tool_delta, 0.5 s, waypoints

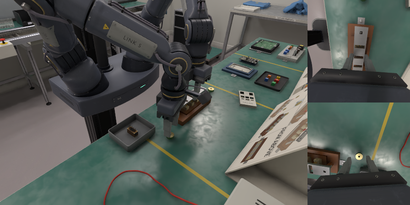R 55 417 445, 0 100 1, -45 1 -89, 46. L 134 394 595, 0 100 0, 73 0 -69, 33. Base. Camera 461, 0 59 81, 100 0 0

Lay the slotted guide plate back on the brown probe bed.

L500500511500500500487 B500500500
